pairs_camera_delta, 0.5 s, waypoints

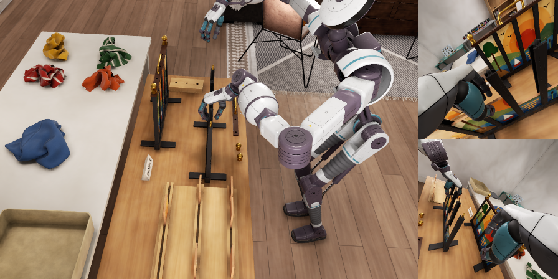R 10 -525 2085, -15 81 57, -64 36 -68, 41, tips 21 27 153, 30 88 155, 6 88 154. L 12 -111 1878, -9 73 68, 100 7 5, 24, tips 21 -36 153, 30 -80 155, 6 -80 155. Base. Camera 1453, 4 -74 -67

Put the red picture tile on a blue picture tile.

R: position x=+0 y=+0 z=+0 grip=+1 thumb thumb_x=+0 thumb_y=+0 thumb_z=+0 index index_x=+0 index_y=+0 index_z=+0 middle middle_x=+0 middle_y=+0 middle_z=+1 | L: position x=+81 y=+4 z=-20 rotation rx=+0.0 ry=+0.0 rz=-0.1 grip=+1 thumb thumb_x=+0 thumb_y=+0 thumb_z=+0 index index_x=+0 index_y=+0 index_z=+0 middle middle_x=+0 middle_y=+0 middle_z=+0 | base forward=+0 left=+0 turn_left=+0.0
